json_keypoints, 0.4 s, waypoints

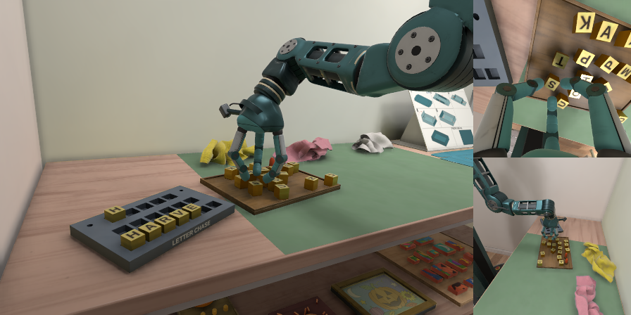R 472 -52 56, 0 0 -100, -39 -92 0, 32, tips 0 -25 152, 21 12 152, -21 12 153. Camera 109 419 248, 64 -72 -26, -73 -68 6
{"arm": {"points": [471.4, -51.9, 175.8, 481.8, -28.0, 55.8, 461.4, -76.4, 55.9], "thumb": [0.0, -24.7, 152.4], "index": [21.4, 12.3, 152.2], "middle": [-21.0, 12.2, 152.9]}}

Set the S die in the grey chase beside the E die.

{"arm": {"points": [471.7, -52.4, 172.0, 482.4, -28.6, 52.0, 461.4, -76.4, 52.0], "index": [20.6, 12.2, 152.2], "middle": [-21.0, 12.5, 152.8]}}
